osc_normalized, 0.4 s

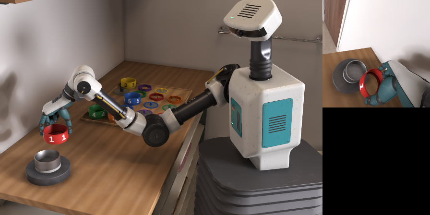R 680 -217 931, 2 -2 -100, 100 3 2, 54, tips 17 -1 125, 15 92 125, 6 45 63, -10 43 56, -22 42 51. Base. Camera 556 929 1543, -20 -89 -42, -98 20 4

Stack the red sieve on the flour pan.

[0.161, 0.335, -0.016, -0.006, -0.002, 0.193, 0.19, 0.000, 0.000, 0.000, 0.000, 0.000, 0.000, 0.000, 0.000, 0.000, 0.000, 0.000, 0.000, 0.000, 0.000, 0.000, 0.000, 0.000, 0.000]
